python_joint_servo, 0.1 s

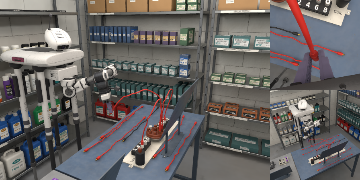R joints -31 114 80 99 -101 -97 -99, 733 -169 278, 23 10 -97, 49 -87 2, 15. Torso joints 672. Base. Camera 1472 -1234 835, -45 84 -31, 88 47 -1
arm.servo_j([-0.533, 1.983, 1.390, 1.721, -1.756, -1.699, -1.735])
arm.gripper.move(0.015)
torso.move(0.672)
base.move(0.000, 0.000, 0.000)

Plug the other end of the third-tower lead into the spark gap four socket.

arm.servo_j([-0.596, 1.935, 1.395, 1.815, -1.585, -1.652, -1.646])
arm.gripper.move(0.000)
